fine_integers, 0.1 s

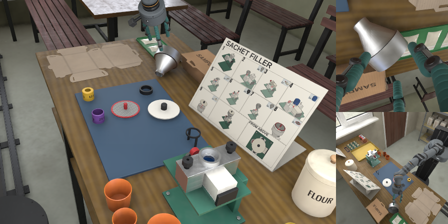R 822 30 163, 39 28 -88, -58 81 -1, 73. Base. Camera 175 -1012 710, 45 66 -60, 85 -53 7
82235,2963,16302,-8125,25271,2017,7340,0,0,0

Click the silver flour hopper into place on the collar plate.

83050,3404,14691,-7912,25464,2000,7026,-2,-14,1
